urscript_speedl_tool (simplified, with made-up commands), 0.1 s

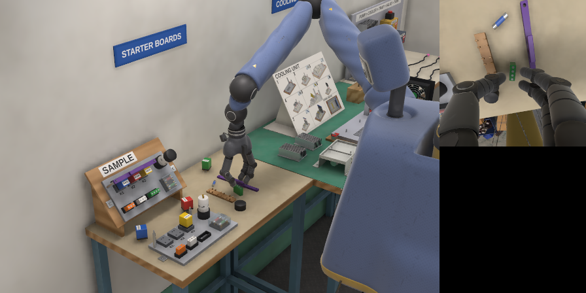R 55 1008 1756, 3 100 2, 80 -4 60, 26, tips 0 -25 176, 15 23 178, -15 23 178. Camera 1069, -1 45 89, 100 1 0

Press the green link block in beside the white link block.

speedl(in_tool([0.006, -0.005, 0.081, 0.00, 0.00, 0.00]), a=5)
rq_move(212)
set_thumb([0.000, 0.000, 0.000])
set_index([0.000, 0.000, 0.000])
set_middle([0.000, 0.000, 0.000])
